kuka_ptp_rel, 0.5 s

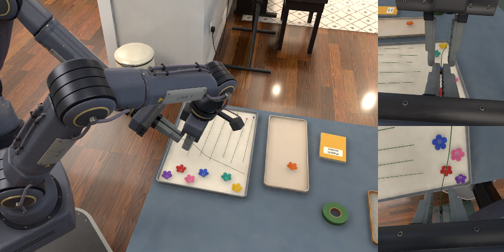R joints 20 27 13 83 -13 79 55, 464 -293 115, -16 25 -96, -84 -54 0, 23. L joints -55 50 -14 101 145 22 23, 448 -263 120, 43 -78 -45, -88 -48 0, 3. Torso joints 420. Camera 75 -840 806, 42 59 -69, 81 -58 0

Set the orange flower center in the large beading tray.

R: PTP_REL {A1 -0.17, A2 -0.34, A3 0.01, A4 -1.30, A5 0.20, A6 1.64, A7 -0.18}
L: GRIP(0.0)
